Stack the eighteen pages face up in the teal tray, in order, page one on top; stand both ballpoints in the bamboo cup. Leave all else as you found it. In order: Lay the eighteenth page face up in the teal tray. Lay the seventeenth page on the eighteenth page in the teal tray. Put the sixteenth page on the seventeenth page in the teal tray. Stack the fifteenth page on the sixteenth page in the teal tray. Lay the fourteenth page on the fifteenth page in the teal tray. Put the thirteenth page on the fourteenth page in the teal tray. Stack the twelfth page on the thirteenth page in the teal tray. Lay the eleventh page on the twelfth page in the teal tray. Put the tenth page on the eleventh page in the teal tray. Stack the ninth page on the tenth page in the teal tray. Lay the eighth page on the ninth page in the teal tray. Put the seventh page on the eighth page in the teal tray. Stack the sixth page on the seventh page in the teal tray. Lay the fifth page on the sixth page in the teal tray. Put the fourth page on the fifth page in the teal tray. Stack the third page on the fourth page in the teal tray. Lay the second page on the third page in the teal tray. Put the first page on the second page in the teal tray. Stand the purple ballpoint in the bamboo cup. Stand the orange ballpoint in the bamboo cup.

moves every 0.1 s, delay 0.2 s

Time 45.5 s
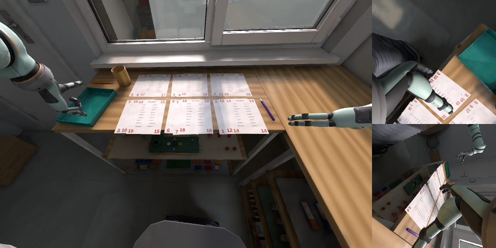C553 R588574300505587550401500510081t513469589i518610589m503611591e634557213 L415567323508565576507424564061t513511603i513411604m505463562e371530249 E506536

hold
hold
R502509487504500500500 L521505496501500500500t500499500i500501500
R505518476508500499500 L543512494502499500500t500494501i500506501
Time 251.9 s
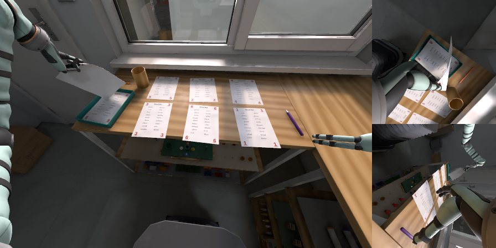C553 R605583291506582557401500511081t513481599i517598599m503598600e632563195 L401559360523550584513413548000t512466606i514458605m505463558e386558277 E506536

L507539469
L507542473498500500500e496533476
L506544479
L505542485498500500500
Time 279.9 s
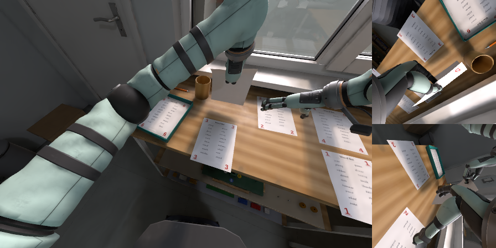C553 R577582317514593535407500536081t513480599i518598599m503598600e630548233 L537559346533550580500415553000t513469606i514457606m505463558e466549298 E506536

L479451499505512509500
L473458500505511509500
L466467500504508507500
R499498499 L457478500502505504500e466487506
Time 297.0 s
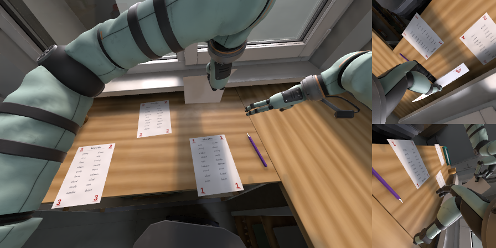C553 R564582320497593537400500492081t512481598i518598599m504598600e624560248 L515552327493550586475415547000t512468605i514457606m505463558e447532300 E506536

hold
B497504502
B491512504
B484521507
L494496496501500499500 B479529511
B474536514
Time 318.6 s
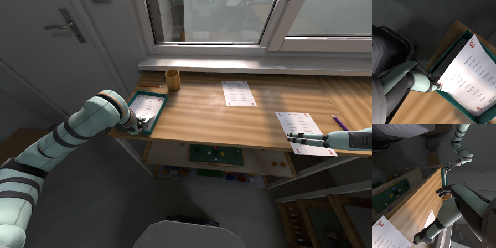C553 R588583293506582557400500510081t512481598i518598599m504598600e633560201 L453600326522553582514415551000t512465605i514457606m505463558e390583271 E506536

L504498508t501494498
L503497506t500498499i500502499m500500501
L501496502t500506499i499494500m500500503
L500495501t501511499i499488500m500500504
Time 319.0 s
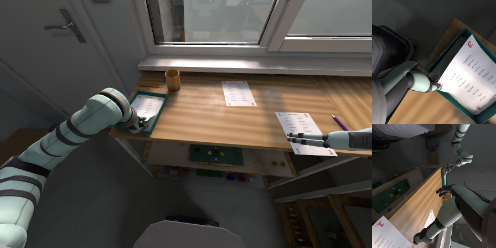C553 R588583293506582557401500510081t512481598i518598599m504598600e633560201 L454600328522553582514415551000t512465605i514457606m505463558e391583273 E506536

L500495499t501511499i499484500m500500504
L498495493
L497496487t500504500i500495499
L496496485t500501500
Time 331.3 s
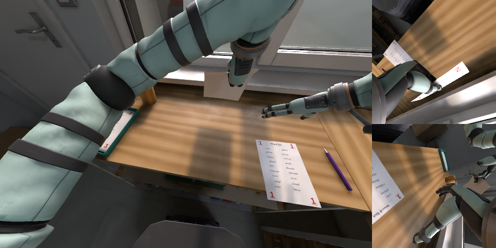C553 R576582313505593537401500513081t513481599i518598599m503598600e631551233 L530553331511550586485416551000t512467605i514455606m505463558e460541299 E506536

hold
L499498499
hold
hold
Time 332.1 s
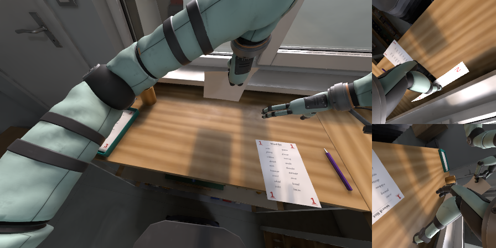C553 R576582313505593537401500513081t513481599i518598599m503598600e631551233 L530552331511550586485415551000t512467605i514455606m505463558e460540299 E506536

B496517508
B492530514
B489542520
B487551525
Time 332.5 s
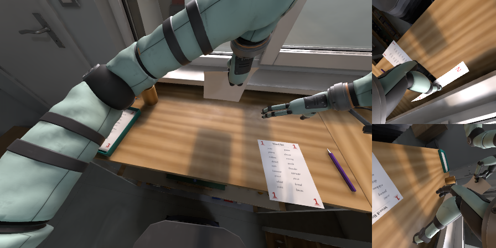C553 R575583313504593537401500513081t513481599i518598599m503598600e628551233 L530553331511550586486415551000t512467605i514455606m505463558e458540299 E506536

B486556528
B485557528
B485555527
B487550525
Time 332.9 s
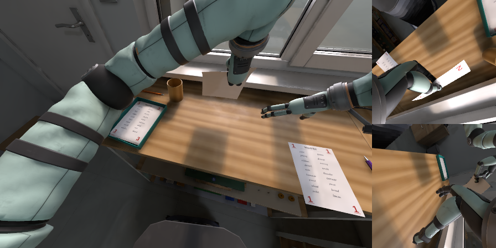C553 R576582313505593537401500513081t513481599i518598599m503598600e631551233 L530552331511550586485415551000t512467605i514455606m505463558e460540299 E506536

B490541520
B492530515
B495517509
hold
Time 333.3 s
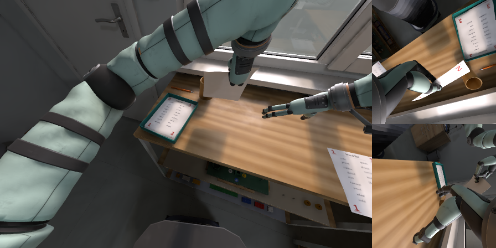C553 R577582313505593537401501513081t513481599i518598599m503598600e632551233 L531552331511550586485415551000t512467605i514455606m505463558e462540299 E506536

hold
hold
hold
hold
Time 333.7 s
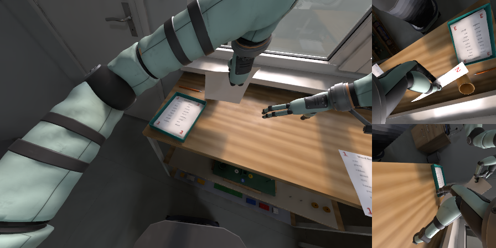C553 R577582313505593537401500513081t513481599i518598599m503598600e631551233 L531552331511550586485415551000t512467605i514455606m505463558e461541299 E506536

L481496504501507503500
L468496511502514506500
L463496514502517506500
L463495514502517507500
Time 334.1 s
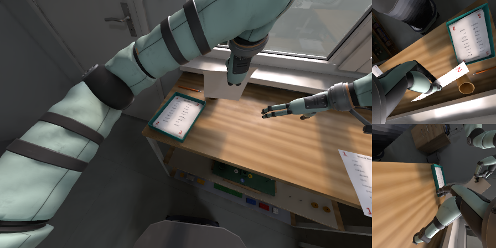C553 R576582313505593537401500513081t513481599i518598599m503598600e631551233 L528552332514550586489415551000t512467605i514455606m505463558e458541300 E506536

L464494514503516507500
L464495513503516507500
L465495513502514506500
L467495512501511505500e475503499
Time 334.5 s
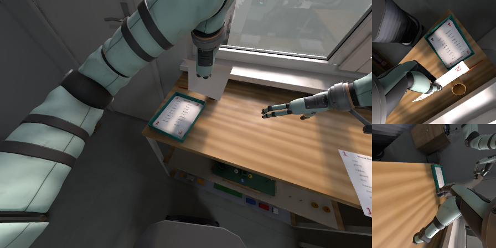C553 R576582313505593537401500513081t513481599i518598599m503598600e631551233 L513550338531549582511413548000t512467605i514455606m505463558e444544302 E506536

L470496511501507503500
L473497509501504502500
L477501507500501500500
L481507504499498498500
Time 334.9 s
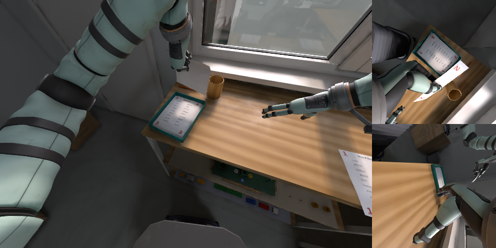C553 R576582313505593537401500513081t513481599i518598599m503598600e631551232 L499549344541550576525413543000t512467605i514455606m505463558e432545301 E506536

L486517499498496496500
L490524495497496494500
L491529490496495493500
L490532485496495492500e486535491
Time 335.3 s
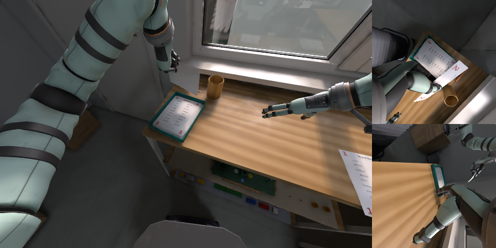C553 R576582313505593537401500513081t513481599i518598599m503598600e631551232 L491553346541550576522413544000t512467605i514455606m505463558e425550300 E506536

L488533480496496493500e484537487
L486535476496496494500e481535484
L485537476496497497500e481534483
L486539478497499499500
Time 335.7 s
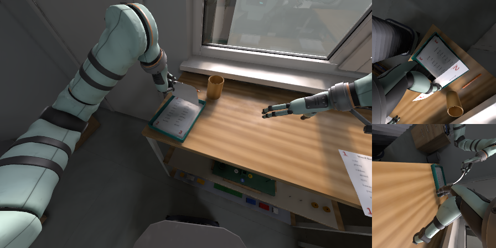C553 R576582313505593537401500513081t513481599i518598599m503598600e631551232 L486568340542549576509414550000t512467605i514455606m505463558e418565296 E506536

L489539481498500500500
L491538484
L492534487499500501500e496530480
L493529489499500501500e499526482
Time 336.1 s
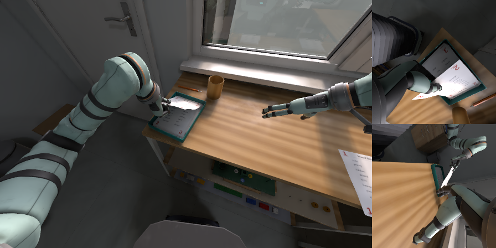C553 R577582313505593537401500513081t513481599i518598599m503598600e631551233 L481585331541551575505416554000t512467605i514455606m505463558e409579287 E506536

L496519493
L498510496
L498504498
hold
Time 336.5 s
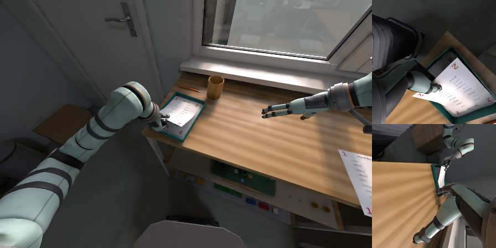C553 R577582313505593537401500513081t513481599i518598599m503598600e631551233 L478598327541552575506417555000t512467605i514455606m505463558e408590280 E506536

hold
L501496500499500500500
L502495501t501496499i501504499m500500501
L502495502t501503499i500496500m500501503
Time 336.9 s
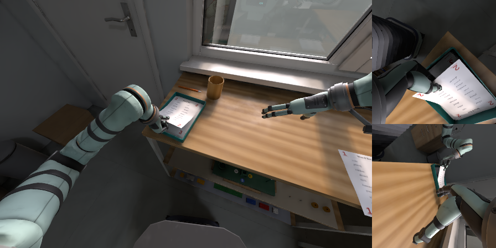C553 R577582313505593537401500513081t513481599i518598599m503598600e631551233 L478600326541552575506417555000t512467605i514455606m505463558e407591279 E506536

L500495500500500501500t500509499i499490499m500500504
L496495493t500510499i499489499m500500504
L492495486i499491500m500500502
L490496483t500504500m500500501
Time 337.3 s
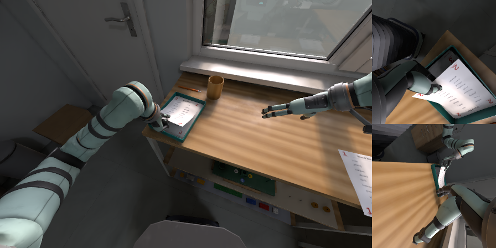C553 R576582313505593537401500513081t513481599i518598599m503598600e631551233 L479599327540553574507417556000t513469605i514453605m505464560e408589281 E506536

L491494484
L494486490e494492501
L497477495
L499471498
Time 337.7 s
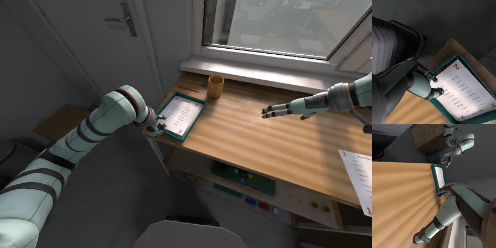C553 R577582313505593537401500513081t513481599i518598599m503598600e631551233 L475597321540553574507417556010t512477604i513444605m505463562e402587279 E506536

L499469499
L499468499
L499470499
L499479499
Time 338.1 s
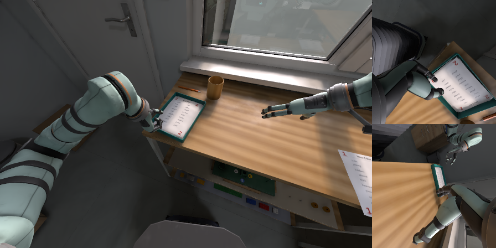C553 R577582313505593537401500513081t513481599i518598599m503598600e631552233 L474586320540553574507417556011t513477604i513444605m505463562e400577284 E506536

L500488499
L500494500
hold
hold
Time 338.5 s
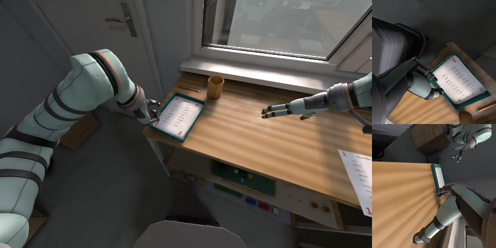C553 R577582313505593537401500513081t513481599i518598599m503598600e631551233 L474577319540553574507417556011t513477604i513444605m505463562e400568287 E506536

hold
hold
hold
L500499498
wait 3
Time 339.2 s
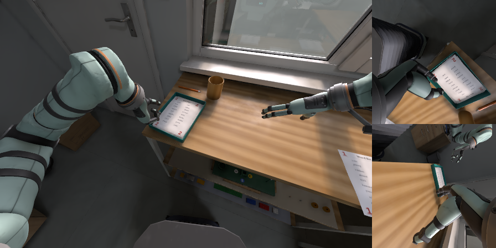C553 R577582313505593537401500513081t513481599i518598599m503598600e631551233 L475577319540554574507417556011t513477604i513444605m505463562e400567287 E506536

B500497498
B498490492
B496479484
L504497498 B494468476
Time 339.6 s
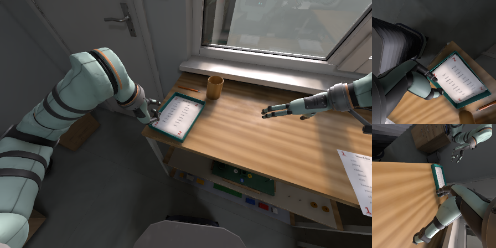C553 R577582313505593537401501513081t513481599i518598599m503598600e631551233 L475577319541553574507417556011t513477604i513444605m505463562e400567286 E506536

B492459469
B490451462
B489445457
B488440454
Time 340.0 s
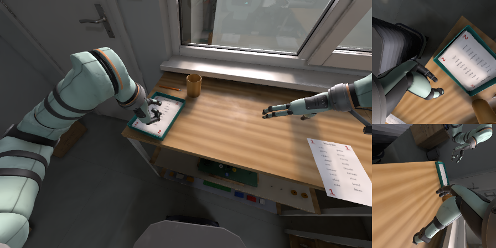C553 R577582313505593537401500513081t513481599i518598599m503598600e628551235 L475577319540554574507417556011t513477604i513444605m505463562e397567286 E506536

B487437452
B487437451
B487438452
B488441454
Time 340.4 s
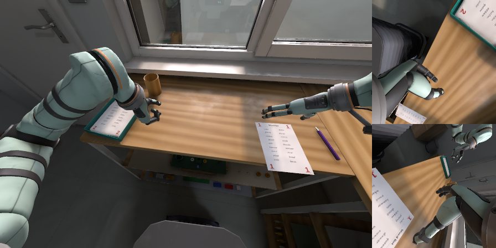C553 R576582313505593537401500513081t513481599i518598599m503598600e627551236 L475577319540554574507417556011t513477604i513444605m505463562e395567285 E506536

B489446458
B490453464
B492462471
B495472478
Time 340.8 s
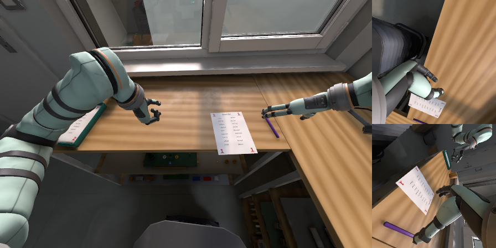C553 R576582313505593537401500513081t513481599i518598599m503598600e627551235 L474576319540554574507417556011t513477604i513444605m505463562e395567286 E506536

B497483486
B499493495
hold
hold
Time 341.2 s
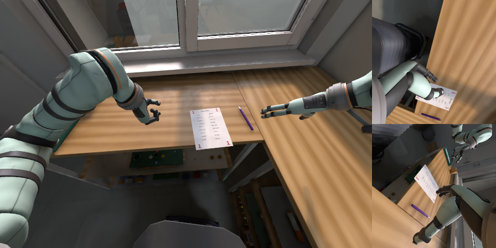C553 R576582313505593537401500513081t513481599i518598599m503598600e629552234 L474577320540554574507417556011t513477604i513444605m505463562e398568287 E506536

hold
hold
hold
hold
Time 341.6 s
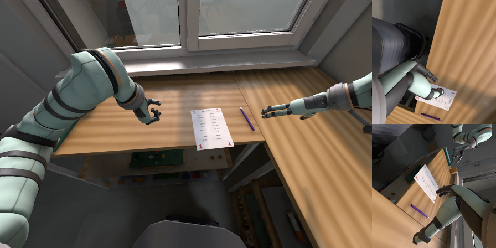C553 R577582313505593537401500513081t513481599i518598599m503598600e631551233 L475577319540553574507417556011t513477604i513444605m505463562e400567287 E506536

hold
R516499488503500500500 L519506492501496501500
R533499477506499500500 L540514485501492503500
R538499474507499499500e505477456 L546514483502491503500e544497522
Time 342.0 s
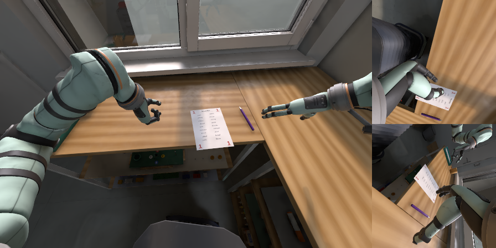C553 R578582313505593538401500513081t513481599i518598599m503598600e631551233 L476577319539554575506417556011t513477604i513444605m505463562e400567287 E506536

R534500476507499499500e503500462 L544514484502491503500e546499519
R533500476507499499500e503527465 L543516484501491503500e550497517
R537500475507499499500 L545516484501491503500e554496514
R536500476506500499500 L546516483501491502500e556496509
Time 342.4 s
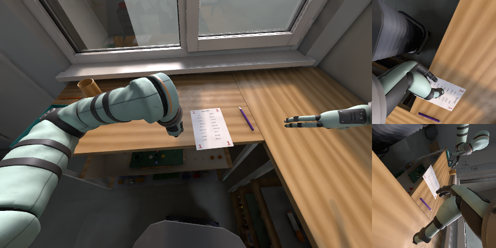C553 R593582303505588548401500511081t513481599i518598599m503598600e633545215 L495585313526553581503416554011t513477604i513444605m505463562e418565296 E506536

R532500477506500499500 L546516483501490502500e556497504
R523500483504500499500 L545516483501490503500e557498498
R512500491 L545516483501491503500e557499493
R504499496500500499500 L545516484501491502500e555502488
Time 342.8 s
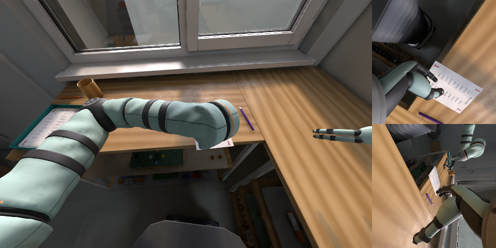C553 R608582293505582557400499510081t513481599i518598599m503598600e632560199 L515592306510552585499415553011t513477604i513444605m505463562e442562301 E506536

L543517485501491502500e553505484
L536519489501493502500
L528521494501495501500
L516522500500497500500
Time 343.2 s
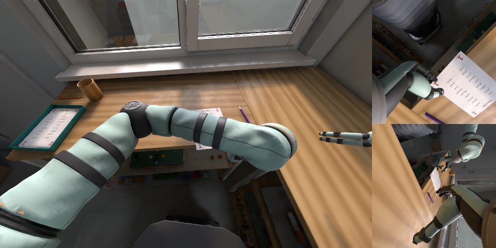C553 R610582292506582557400500510081t513481599i518598599m503598600e632562197 L534601300495550586496414550011t513477604i513444605m505463562e467561296 E506536

L505523504
L500517505
L499509503
L499503501
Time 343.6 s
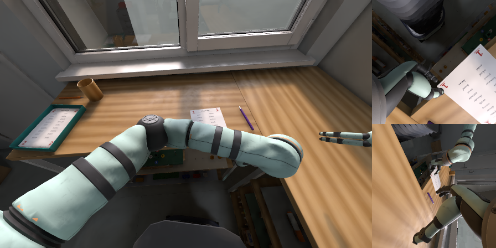C553 R610582292506582557400500510081t513481599i518598599m503598600e632562197 L540611300491550586495413549011t513477604i513444605m505463562e476568290 E506536

hold
hold
hold
hold
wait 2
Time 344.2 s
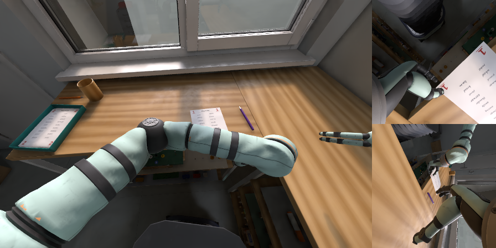C553 R610582292506582557400500510081t513481599i518598599m503598600e632562197 L541613301491550586495413550011t513477604i513444605m505463562e475570290 E506536

hold
L498499508t500495500i500505500
L497499516
L497497511t500495500i500506500
L499494503t500495500i501506500
L500493499t500496500i501506500
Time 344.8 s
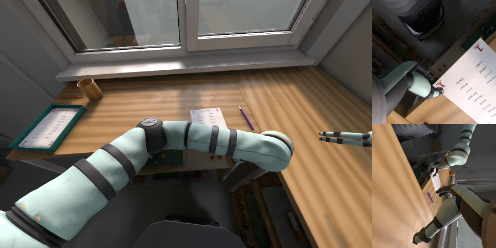C553 R610582292506582557400500510081t513481599i518598599m503598600e632562197 L540613305491550586495413550006t513474605i513447606m505463562e474571290 E506536

L499493498t500496500i500501500
L498494499t500495500
R499499499 L499495500t500495500
L499496500t500495500
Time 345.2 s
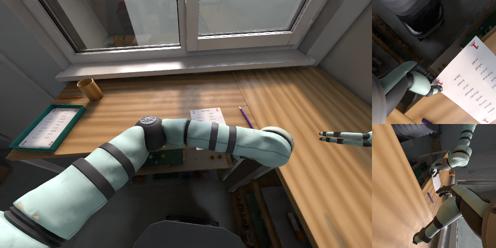C553 R610582292506582557400500510081t513481599i518598599m503598600e632562197 L540611306491550586495413550000t513469605i514452606m505463562e474569291 E506536

L499496500t500495500
L499495500t500495500
L499495501i501503499
L499494501t500496498i501507498m500500499
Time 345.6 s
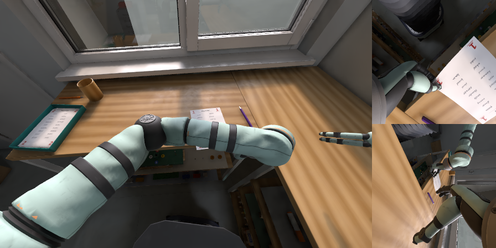C553 R610582292506582557400500510081t513481599i518598599m503598600e632562197 L540610306491550586495413550000t513464605i513451606m505463562e474568291 E506536

L498490501t500495498i501508498m500500497
L498478503e500491502
L498467505m500500497
L498460507m500500498
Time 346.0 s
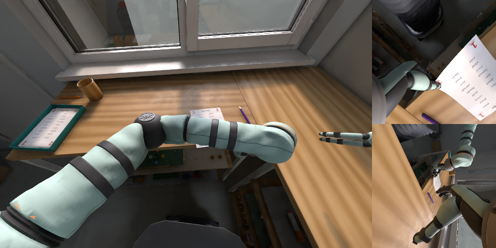C553 R610582292506582557400500510081t513481599i518598599m503598600e632562197 L540607307492550586495413550000t513462605i513453605m505463561e474567291 E506536

L498456509m500500498
L498454511
L498453513
L497452514e499463501
